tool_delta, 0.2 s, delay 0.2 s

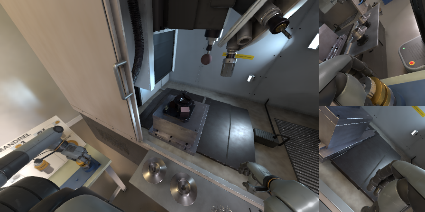R 384 556 156, 1 100 0, 34 -1 94, 30, tips 17 23 124, 26 70 125, 6 70 124, -15 71 121. L -475 684 283, 1 100 0, -100 1 6, 45, tips 16 -15 123, 26 -77 125, 6 -76 125, -13 -42 58. Base. Head 20 40. Camera 795, 0 65 76, 100 0 0

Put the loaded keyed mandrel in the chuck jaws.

R497499500500500500500t500501500i500500500m500500500r500500500 L500500449499500500484t503472494i499515497m500517494r500500500 B500500500 E499500
